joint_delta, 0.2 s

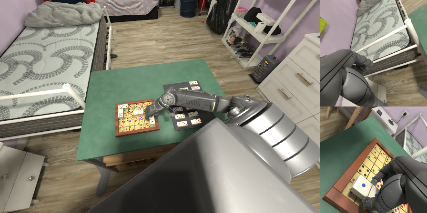R joints 11 51 -39 106 69 -50 -39, 406 -189 781, 1 0 -100, 41 91 1, 14, tips 13 21 104, 12 58 105, 6 37 53, -8 35 48, -18 34 43. L joints -55 89 75 125 80 -76 36, 433 364 1135, 0 0 -100, -100 0 0, 81, tips 13 10 103, 18 -89 104, 3 -90 105, -11 -90 102, -24 -88 86. Torso joints 760. Base. Head -35 57. Camera 110 -40 1417, 45 -31 -84, -57 -82 0

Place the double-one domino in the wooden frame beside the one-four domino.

R496499499495500506496486t501512497i502489497m500500500r500500500l500500500 B500500500
